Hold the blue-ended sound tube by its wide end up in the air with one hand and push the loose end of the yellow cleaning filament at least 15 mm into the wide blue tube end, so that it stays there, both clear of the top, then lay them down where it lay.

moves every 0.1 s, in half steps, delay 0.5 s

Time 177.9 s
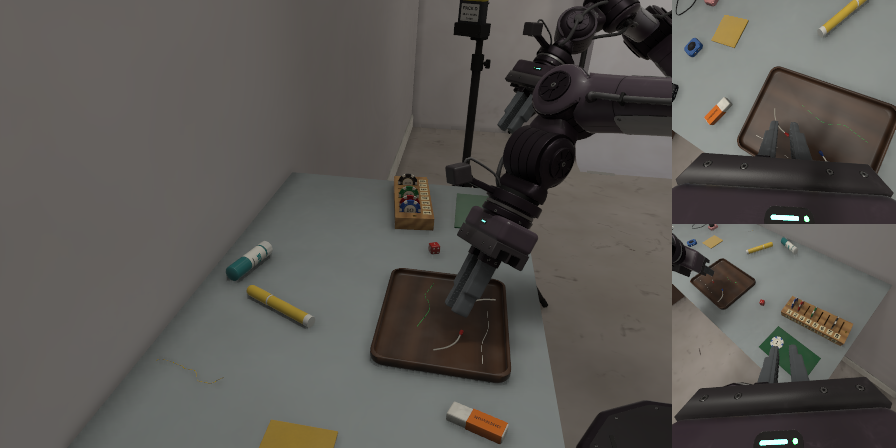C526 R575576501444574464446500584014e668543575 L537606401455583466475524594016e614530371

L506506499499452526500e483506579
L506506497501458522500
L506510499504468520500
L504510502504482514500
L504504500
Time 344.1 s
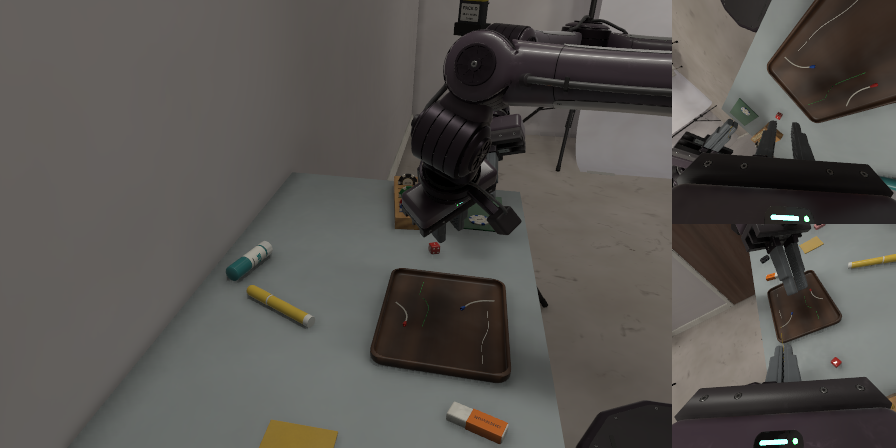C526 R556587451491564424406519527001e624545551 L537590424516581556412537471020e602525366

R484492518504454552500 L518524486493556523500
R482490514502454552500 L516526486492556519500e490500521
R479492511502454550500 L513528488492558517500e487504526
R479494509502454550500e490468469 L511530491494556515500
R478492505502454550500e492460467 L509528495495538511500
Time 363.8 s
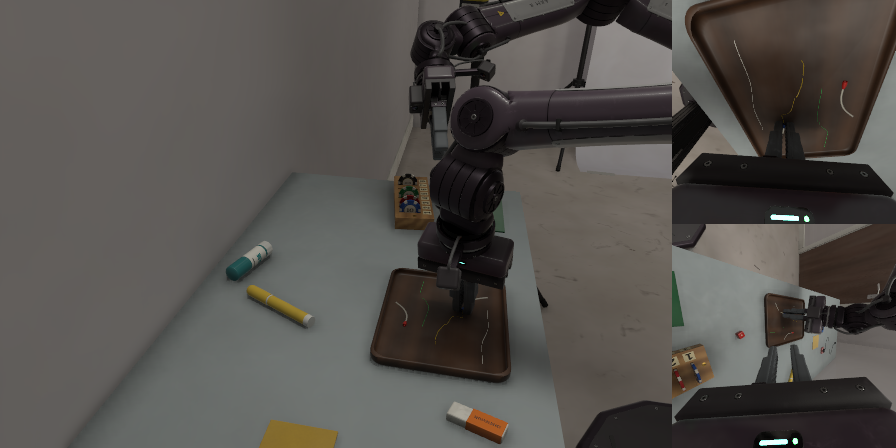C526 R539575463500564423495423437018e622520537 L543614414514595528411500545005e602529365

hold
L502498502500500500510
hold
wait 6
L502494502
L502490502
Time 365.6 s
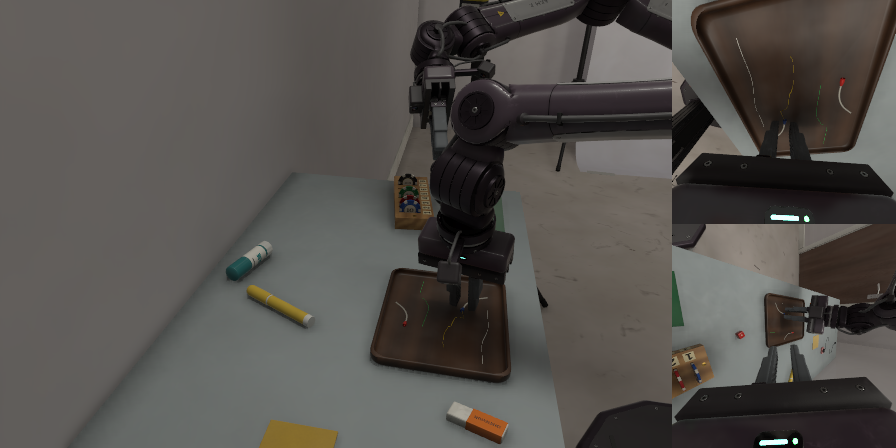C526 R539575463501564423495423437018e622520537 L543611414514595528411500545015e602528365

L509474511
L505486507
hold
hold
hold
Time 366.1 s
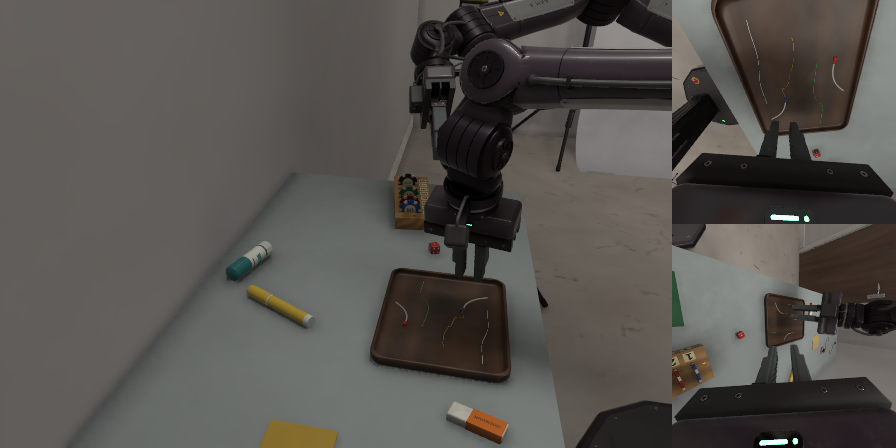C526 R539575463500564423495423437018e622520537 L545601418514595528411500545015e603523365

R507488509505516489522 L498482502500500500530e498482518
R512474519509536475500 L495466505498502502500e501466526
R519462528512552464500 L489452505499512512500
R522458532515562458500e535446510 L484444504501524522500
R524458533513568456500e539446507 L482442502499532528500
R526462535511570458500e540456511 L480442502500538532500
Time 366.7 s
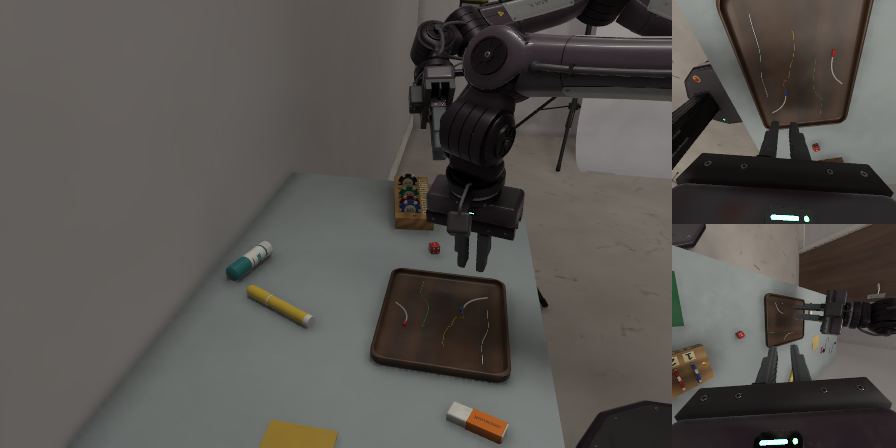C526 R539575463500564423492423436018e623519537 L545599419514595528411500545015e604521366

R531470541508572463500 L472446503498540534500
R535474542506574465500 L466448502494540535500
R537480544504576467500 L458454503492540535500
R539484542500576470500 L452462500490540535500
R541488543499578472500 L445470497488540536500e495496513
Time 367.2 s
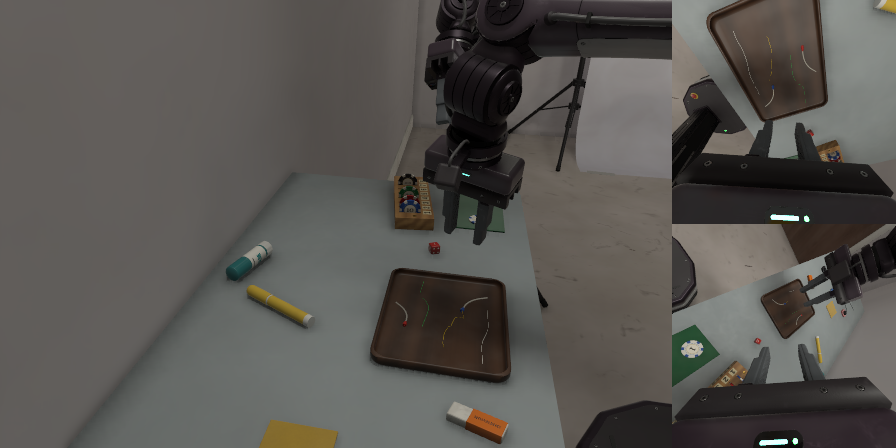C526 R544564472484576437428447454040e635504542 L540584419500597526426482565045e608512367

R543490543497578476500 L441478495488538534500e487510510
R543490543496580480500 L439484493486538532500e483514512
R541490543492580483500 L439484495482538534500e483512512
R541490543490580487500 L439482495480538535500e485512512
R543490543489580491500 L441482495480536533500e485514512
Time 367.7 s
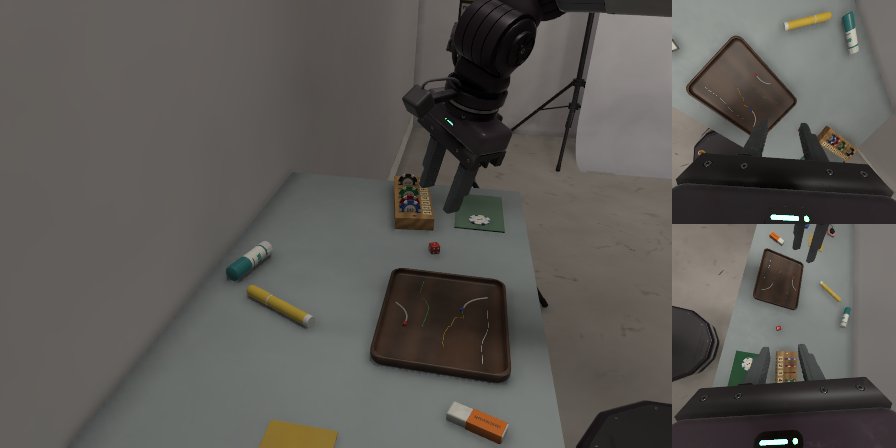C526 R554559483469585456405475518040e647498550 L527572419477595523465470589045e610508368

R541488539487576493500 L445484495479532529500e484514514
R537490536488568497500 L449484496479530527500
R528494529490554499500 L461488497483524522500
R522494519492540499500e512494497 L473490497488516516500
R513496510496522498500 L486492498493508509500
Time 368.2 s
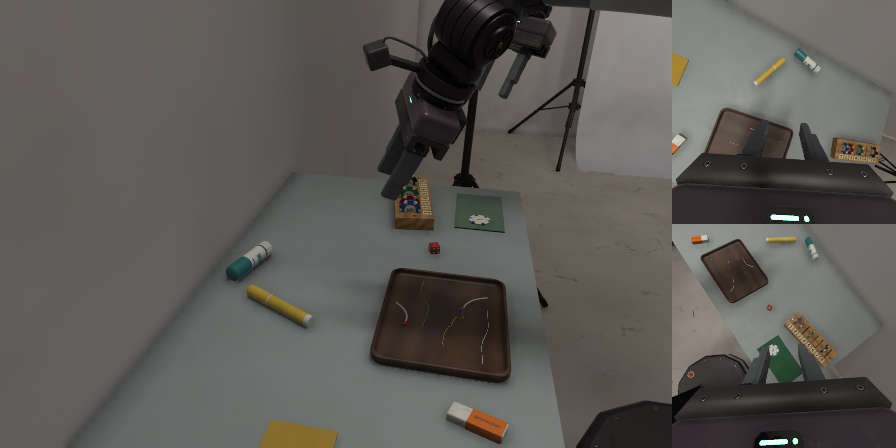C526 R566556495456587479443491582040e657496557 L509568417457588519508483598045e607511370

hold
hold
hold
hold
hold
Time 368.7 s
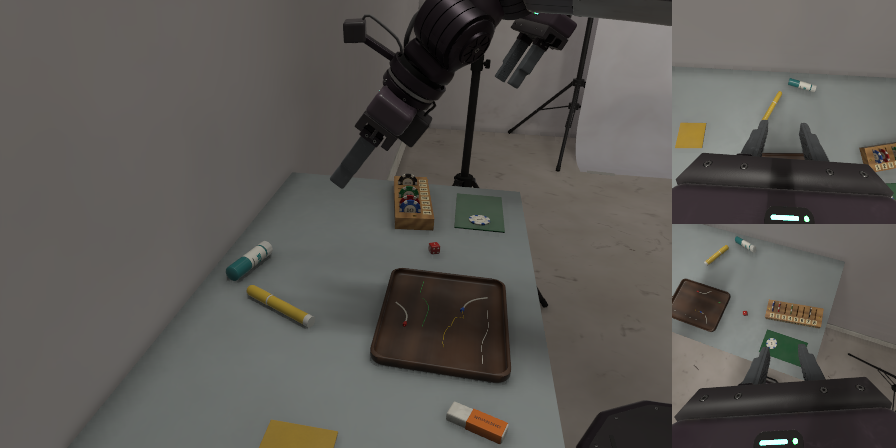C526 R572554502451587492485500599040e662495558 L499565416446582517528499596045e605512373

R504506502e496508498 L504506500e497510504
R502520502e496522498 L504520500e497522504
R502534500e496536498 L502534502e497536504
R502544500e494542499 L500544502e495546505
R502550500e494544501 L502550500e494548503
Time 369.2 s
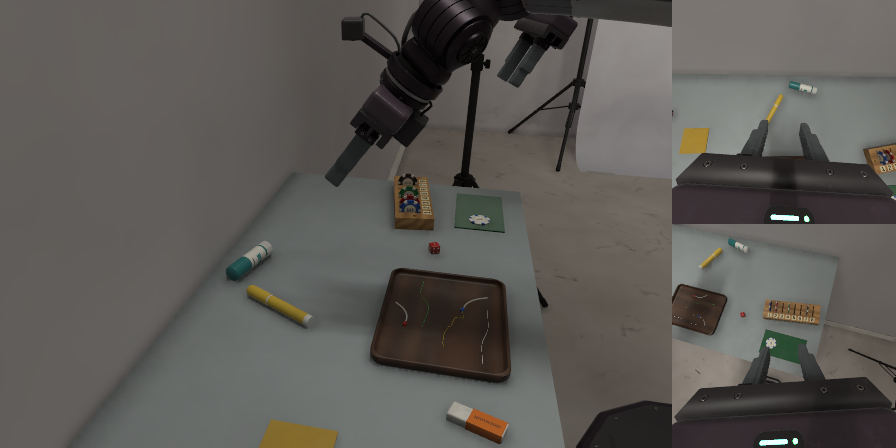C526 R572554502451587492485500599040e662495558 L499565416445582517529500596045e605511373

R502544502e494544501 L504544500e496544502
R502540502e496542500 L504540500e497542504
R502538500e496540498 L502536502e497542504
R502536500e496540498 L502536502e497542506
R502536500e496540498 L502538500e497542506
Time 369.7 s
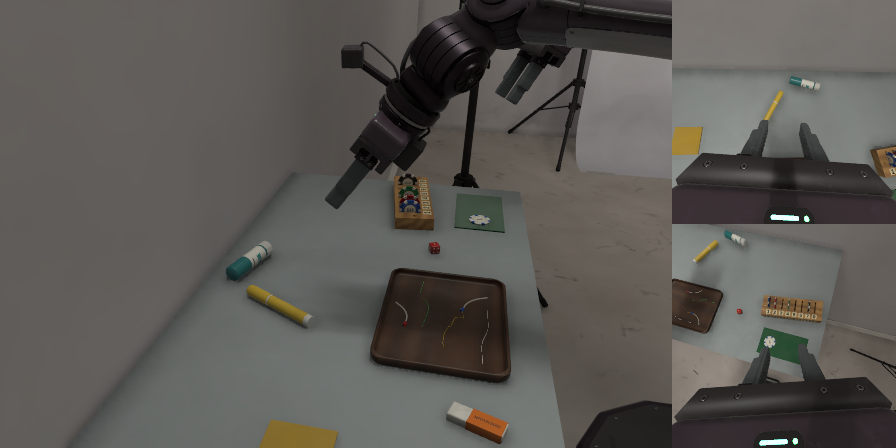C526 R572565502451587493485500599040e662504558 L499576416445582517529500596045e605521372

R502538502e498540498 L502536500e497542504
R504538502e496540498 L502536500e497542504
R504534500e496540498 L504534502e497540504
R502526500e498536496 L504526502e499536508
R502514500e499524494 L502512500e499524508
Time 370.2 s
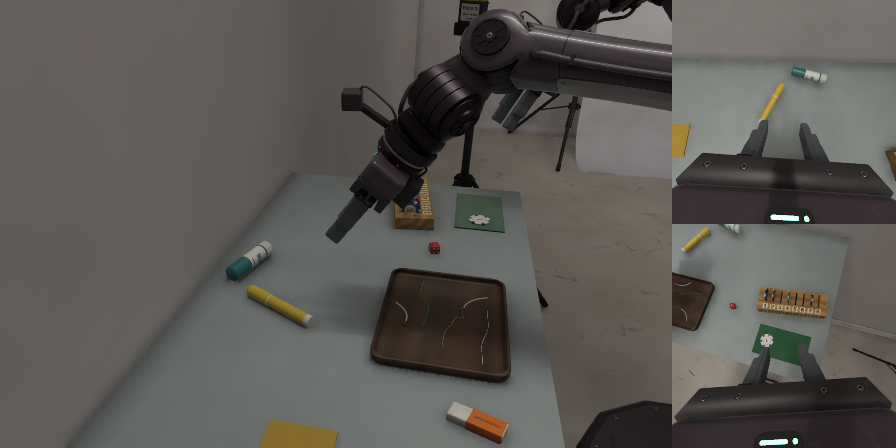C526 R572576502451587492485500599040e662515558 L499587416445582517529500596045e605532372

hold
hold
hold
hold
L493508493498508498497
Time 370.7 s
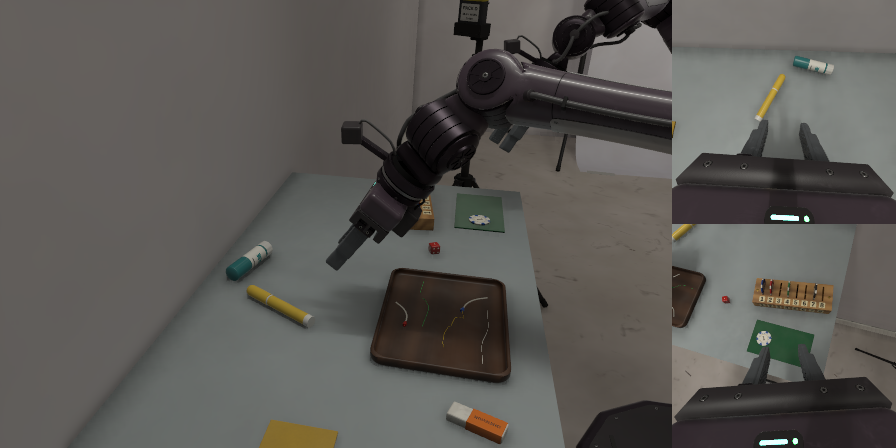C526 R572584502451587492485500599040e662525558 L499595416445582517529500596045e605541372

L484514486496518497500e482522514
L477522479493526495500e473528525
L473528473491530493500e469528542
L469528474491532495497e465532559
R502498502 L471528475491530495500e463538575
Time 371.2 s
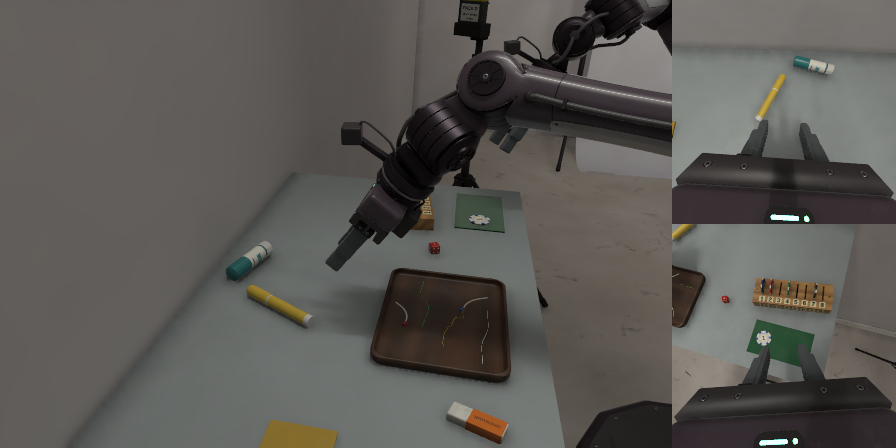C526 R572584502451587492485500599040e662525558 L498596416446582517531500595045e605542373

L476530483493524495497
L483530492496518498500
L492526497498510500497
L498520500
L500510502
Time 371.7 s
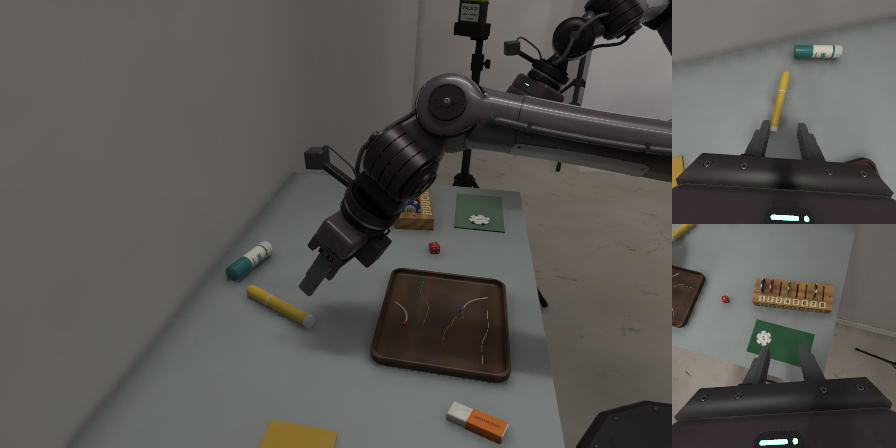C526 R572584502451587493485500599040e662525558 L490604408457587525556504583039e597550385

L502502502
hold
hold
hold
hold
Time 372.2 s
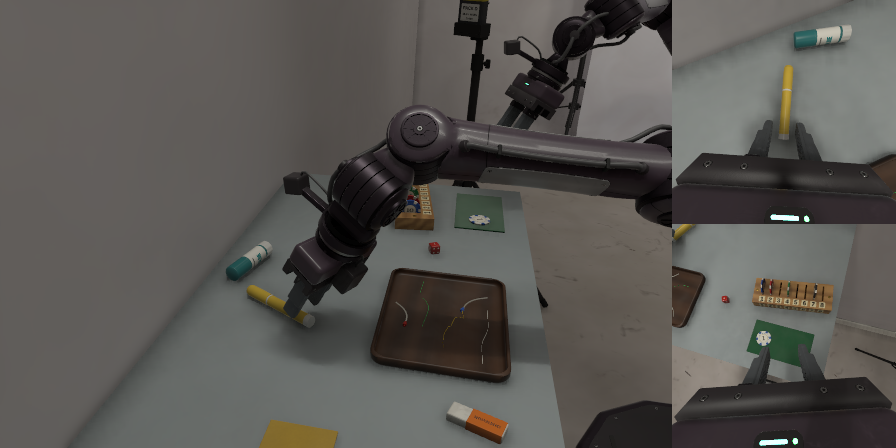C526 R572584502451587492485500599040e662525558 L486610408461588527563505577033e593556392

L506500499
hold
L506498499
hold
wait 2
L502504502
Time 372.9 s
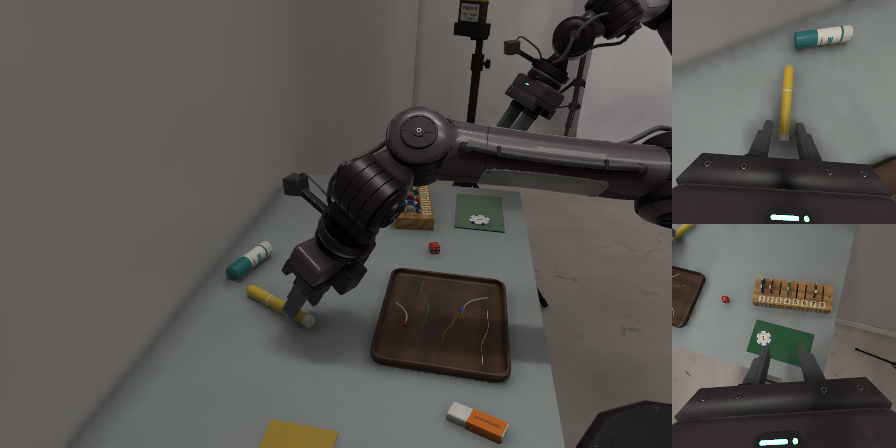C526 R572584502451587492485500599040e662525558 L486610408461588527563505577033e593556392

L500510504
L501514506
L501514506
L501508506
L502504504
hold
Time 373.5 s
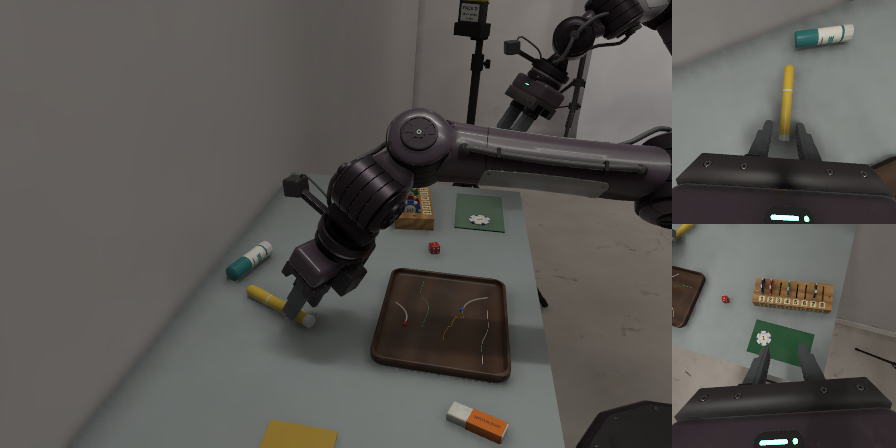C526 R572584502451587492485500599040e662525558 L486611408461588527563505578033e593557393

hold
hold
L506498499500500500497
hold
hold
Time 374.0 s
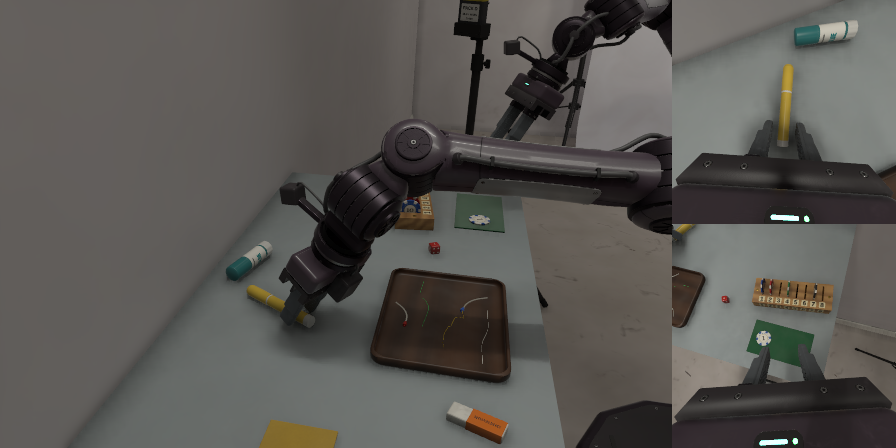C526 R572584502451587492485500599040e662525558 L485614409461588527563505577033e592559394

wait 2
L504498502498500500497
hold
L506500501500500500497
hold
L506498499500500500497
hold
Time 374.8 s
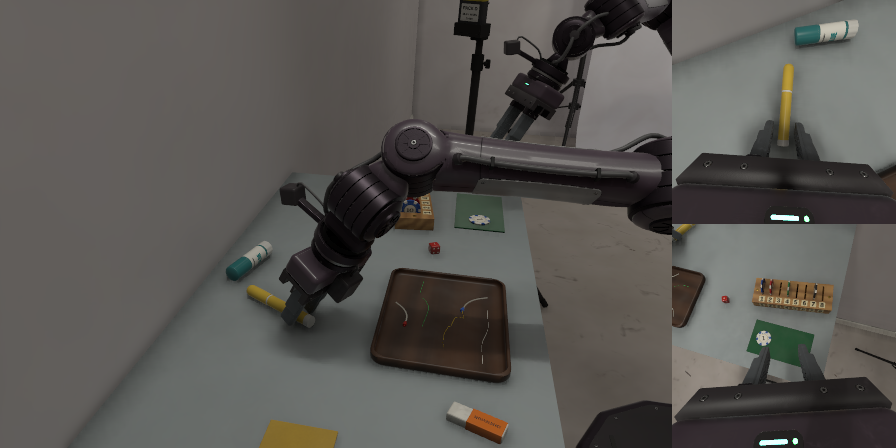C526 R572584502451587492485500599040e662525558 L485614409461588526563505577026e592559394

L504498502500500502497
hold
L506498499500500500497
hold
L504500502500500500497
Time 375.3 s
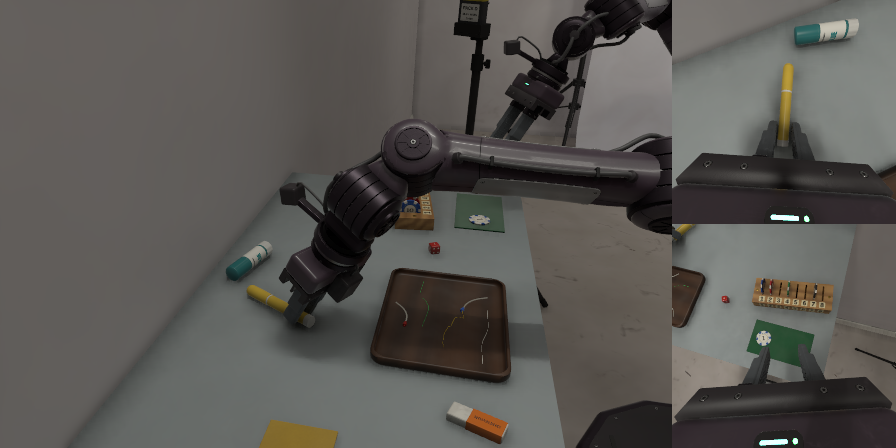C526 R572584502451587492485500599040e662525558 L485614409461588526563505577021e592559394

hold
hold
L506498499
hold
hold
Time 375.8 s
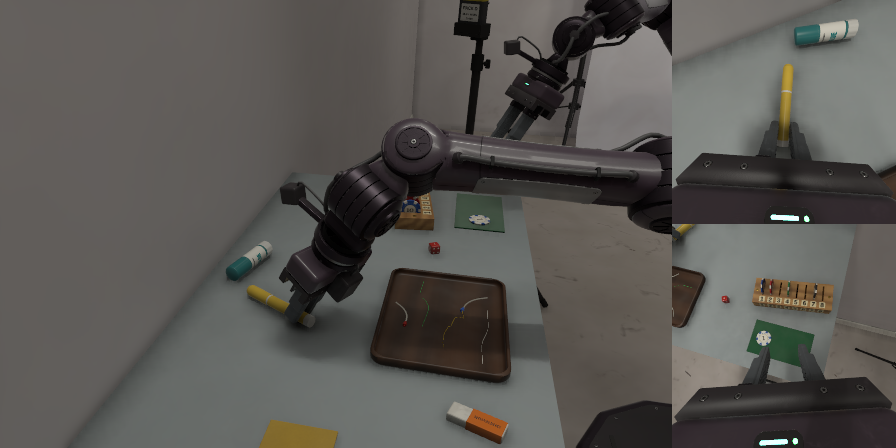C526 R572584502451587492485500599040e662525558 L485614409461588526563505577015e592559394

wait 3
L508496501500508502500
L508494501498516504500
L508492499497522506500
L508494499497528506500
L508494499497532506500
L508494501495532509500
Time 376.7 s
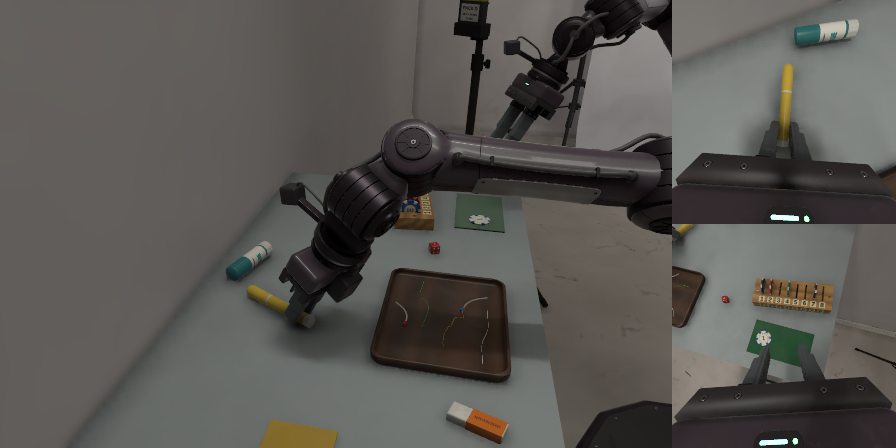C526 R572584502451587492485500599040e662525558 L485614409461588527565505576015e593558393

L508494501497532508500
L510496503497532506500
L508500503497530506500
L508498503497530508500
L508500503497532508500
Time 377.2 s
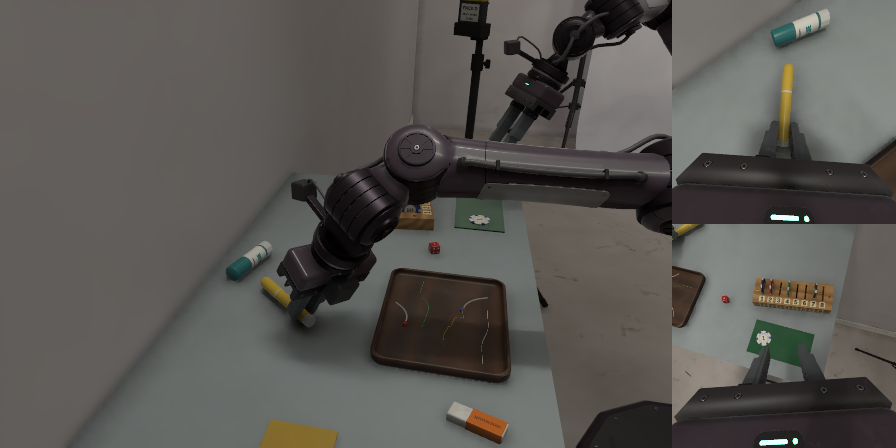C526 R572584502451587492485500599040e662525558 L486613409464587534582513556015e593557390

L506500501497530506500e492530519
L506504503497526506500e487538526
L507504505497520506500e489534524
L506502503498512504500
L506502501
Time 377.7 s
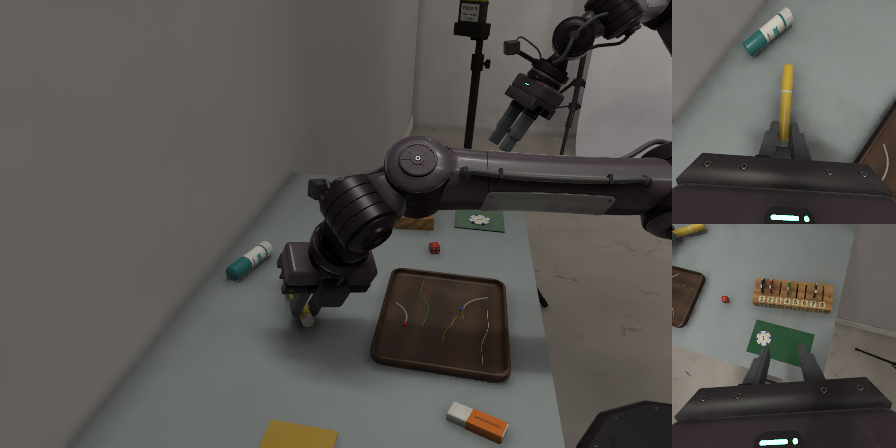C526 R572584502451587492485500599040e662525558 L487612409469586541594520528015e593559389

hold
L506500499
hold
hold
hold
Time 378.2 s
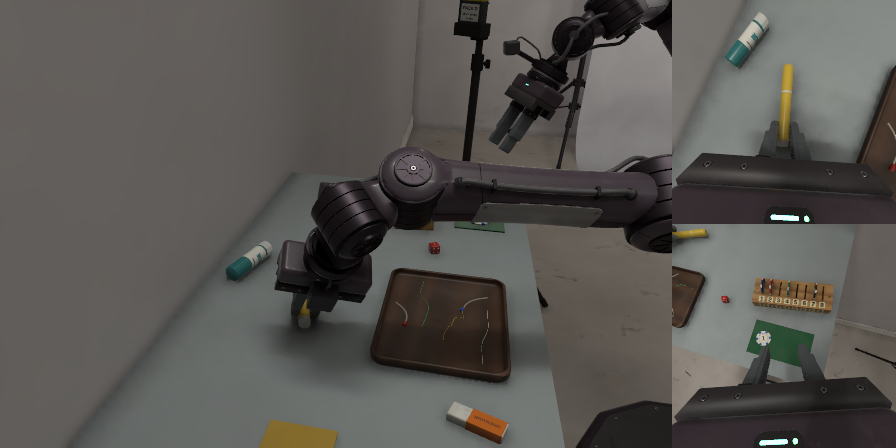C526 R572584502451587492485500599040e662525558 L487614410473585544596525512015e591564393

L506498501500500500511
hold
hold
hold
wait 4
L508496499e495516513
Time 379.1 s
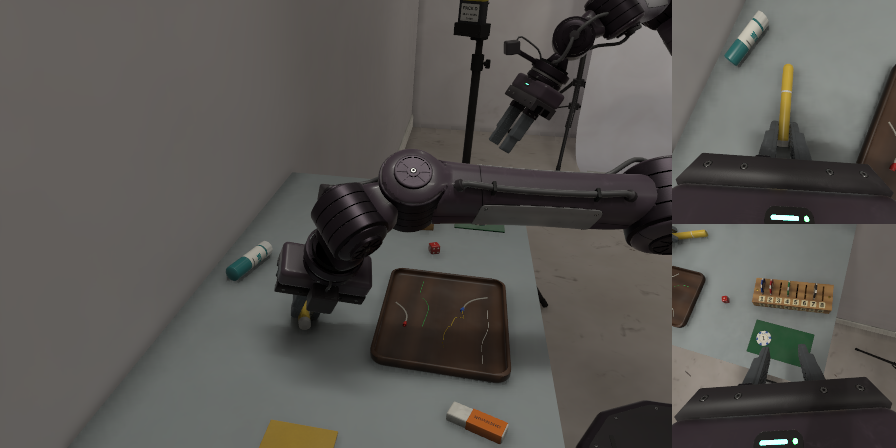C526 R572584502451587492485500599040e662525558 L487614410473585544596524512025e591564393

L508494497e496518515
L509490495e498504504
L511486493e501490492
L511484493e503488492
L511484493500498500500e503488492
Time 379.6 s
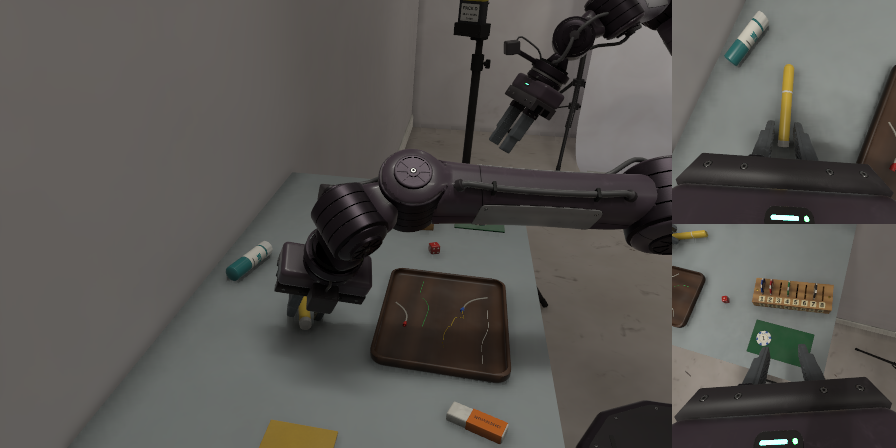C526 R572584502451587492485500599040e662525558 L487614410473585544596524512026e591565394

L511486495504490502500e506482483
L512486497509480505500e512474462
L510486499511470507500e520474433
L510486503513464507500
L509486509515460508500
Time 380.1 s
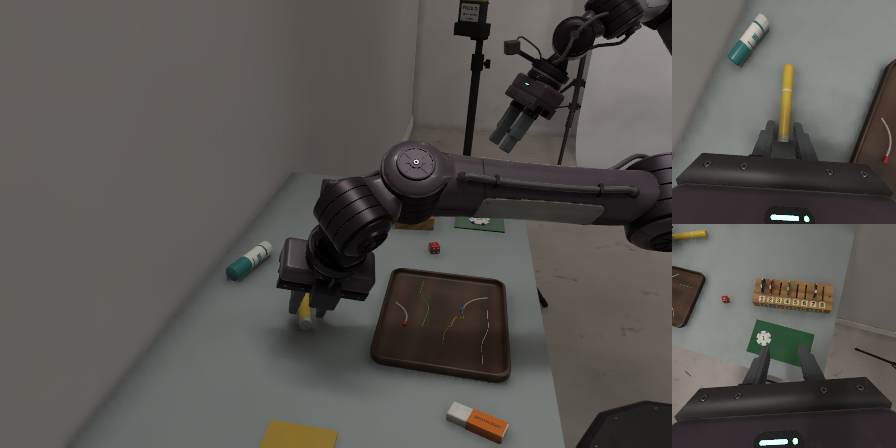C526 R572584502451587492485500599040e662525558 L489611408473585544596524512026e592562392

L504486514517458510500
L500488516517456510500
L500490518517456510500
L500492518517458510500
L500492516517458510500
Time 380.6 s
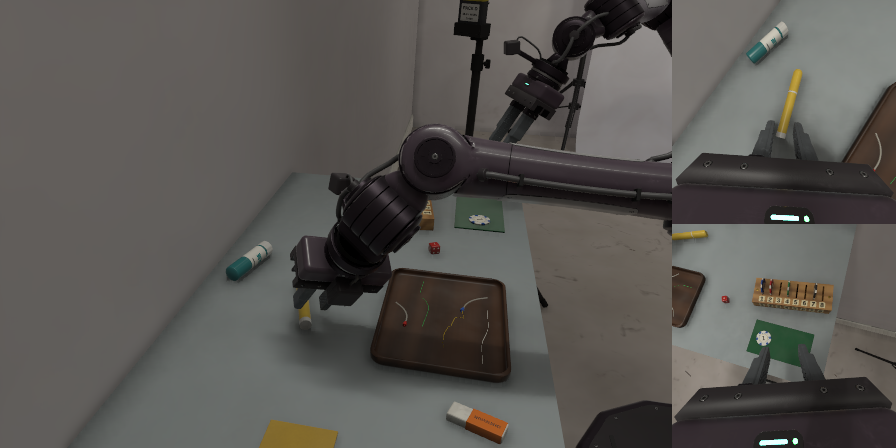C526 R572584502451587492485500599040e662525558 L490608408457579543588526539026e599557371

L500494516517458510500
L498494516517458510500
L498494518517458510500
L500492518515456510500
L500494518515456510500
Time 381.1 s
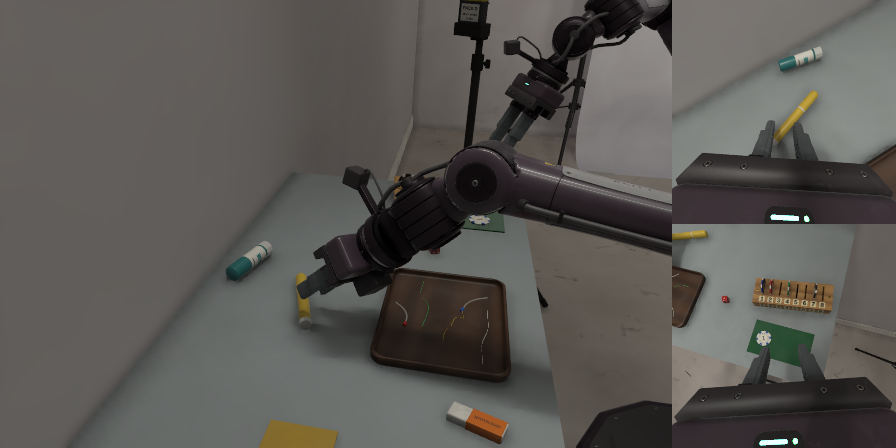C526 R572584502451587492485500599040e662525558 L490605412434568533562524575026e605563358

L500494516517458510500
L500494514515462508500e476500537
L500494514513464508500e477494543
L499494512511472507500e478500539
L501496508509480505500
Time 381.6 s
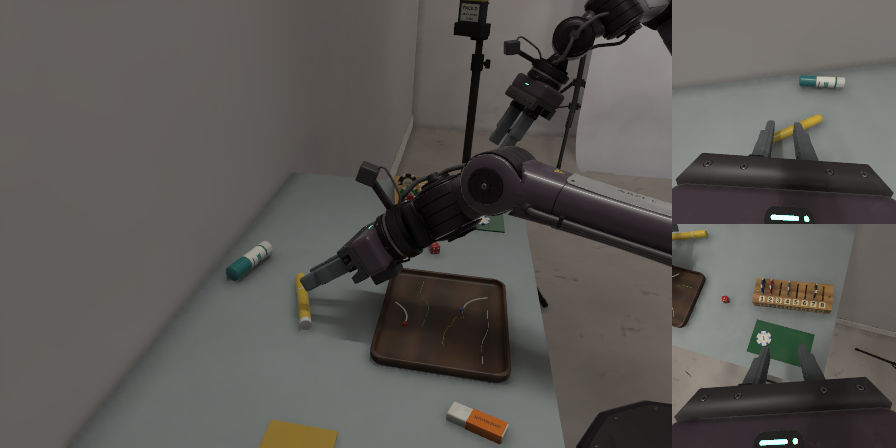C526 R572584502451587492485500599040e662525558 L489604416418557512523514596026e603566360

L502498502504488502500
hold
L502498500
hold
hold
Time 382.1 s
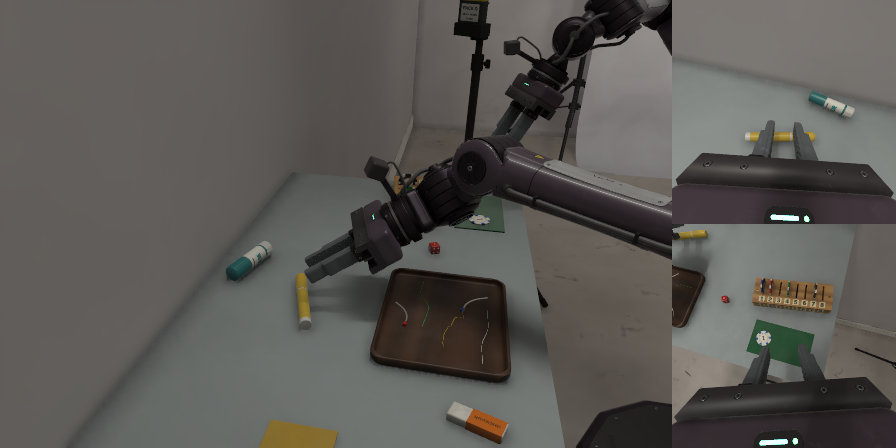C526 R572584502451587492485500599040e662525558 L488603420414550490489500599026e598566368

hold
L500498500
hold
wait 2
L493504495500500498500
L485512490501500494500
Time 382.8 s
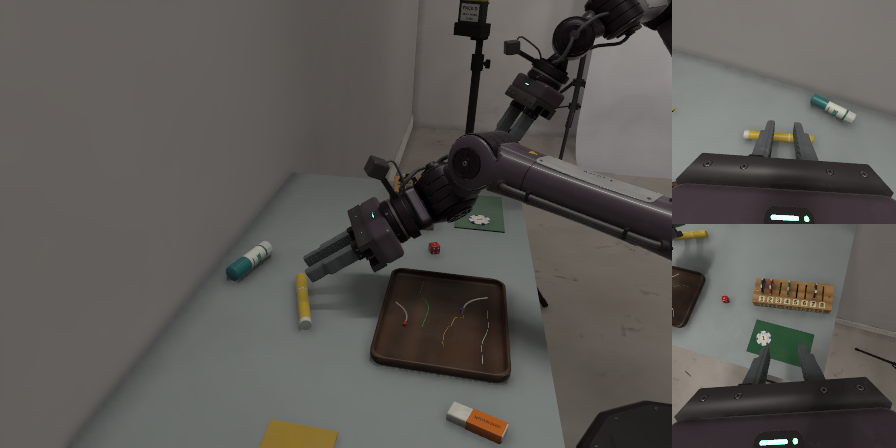C526 R572584502451587492485500599040e662525558 L488603420414550489487500599026e598566369

L480520486501500492500
L478520485501498492500
L476520483501498490500
L478520485501500492500
L486520488502500496500
L495520493
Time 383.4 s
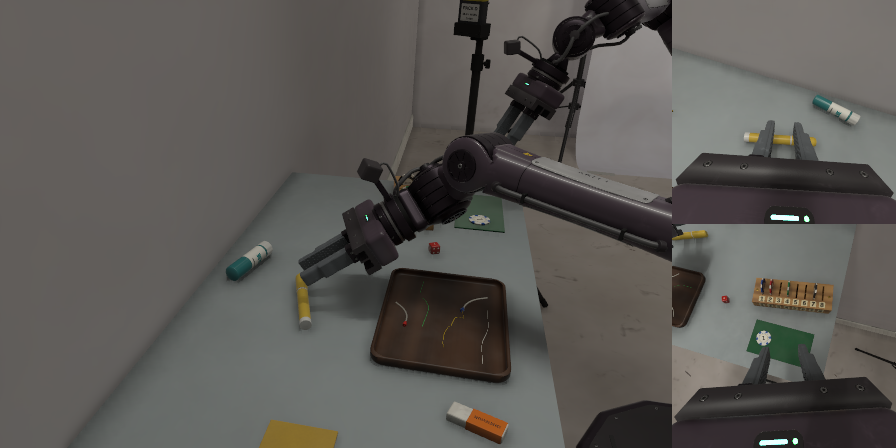C526 R572584502451587492485500599040e662525558 L485605418416553489487500599026e597567371

L502514496
L506506499
hold
hold
hold
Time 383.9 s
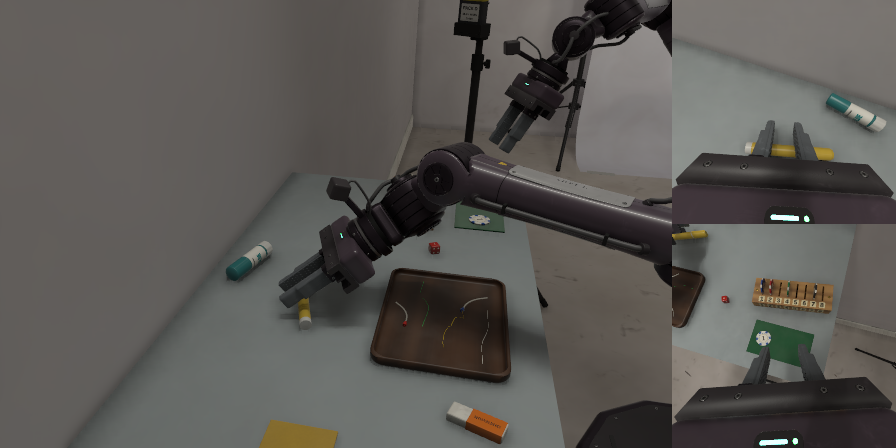C526 R572584502451587492485500599040e662525558 L479611414420559489486500599026e595569375

L504500500
L506502501
hold
hold
L502498500
hold
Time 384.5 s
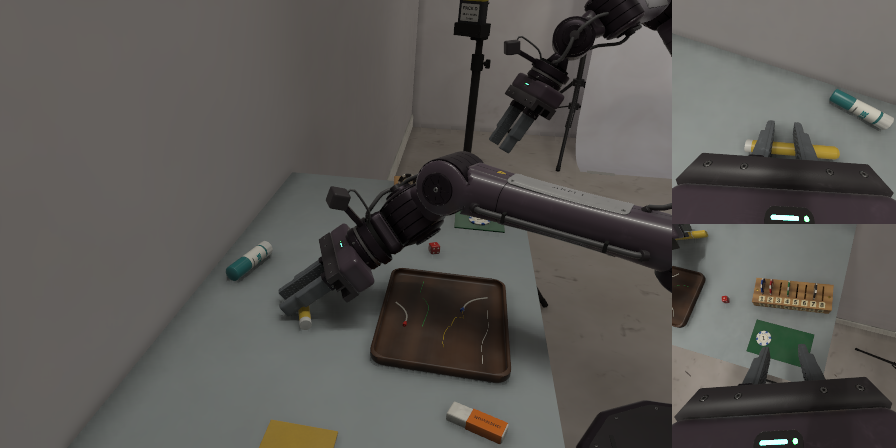C526 R572584502451587492485500599040e662525558 L480613414420559489486500599026e595569374

hold
L506498501
L510496501
L512494501
L514494500
L516494502
L517494504
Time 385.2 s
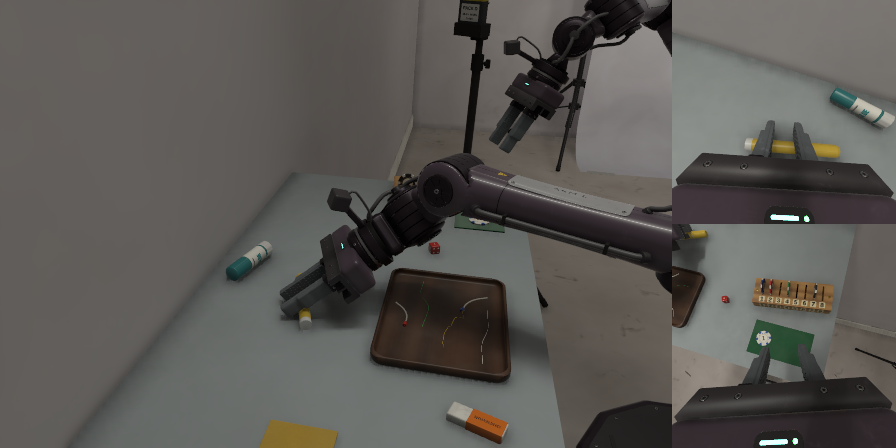C526 R572584502451587492485500599040e662525558 L480614414420559489486500599026e595569373

L515492504
L514492502
L516494500
L514496500
L510496503
